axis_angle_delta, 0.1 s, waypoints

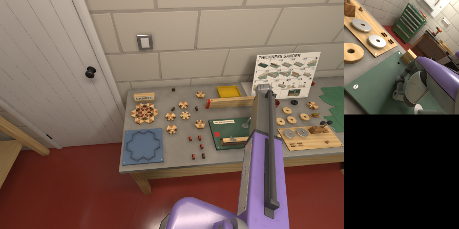R 694 -137 29, 0 0 -100, -82 -57 0, 2, tips 18 31 104, 19 62 104, 6 33 81, -8 30 73, -17 30 64. Base. Camera 27 196 831, 57 20 -80, 33 -94 0

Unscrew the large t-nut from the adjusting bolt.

position: 0.0 0.0 -0.1; rotation: 0.13 -0.07 0.99 0.5; gripper: 0.1; thumb: 0.0 0.2 -0.1; index: 0.1 -0.4 -0.1; middle: 0.1 -0.1 -0.4; ring: 0.0 -0.1 -0.4; little: 0.1 0.0 -0.1
base: 0.0 0.0 0.0
